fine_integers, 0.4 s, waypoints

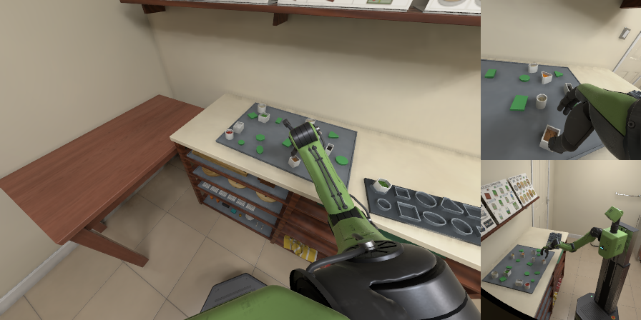R 512 -424 98, 30 2 -95, 10 -99 1, 54, tips 15 12 124, 24 81 125, 6 81 125, -10 40 66. Base. Head -18 48. Camera 125 -24 592, 64 -21 -74, -31 -95 0
51226,-42365,9815,-30997,-1657,-4758,5379,1510,1205,12412,2365,8080,12523,633,8088,12543,-996,3992,6577,0,0,0,-3143,8389

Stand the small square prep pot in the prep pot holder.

51102,-42450,9798,-30995,-1656,-4757,5374,1525,1191,12413,2364,8099,12525,631,8106,12546,-999,4070,6508,-162,-1,178,-3115,8404
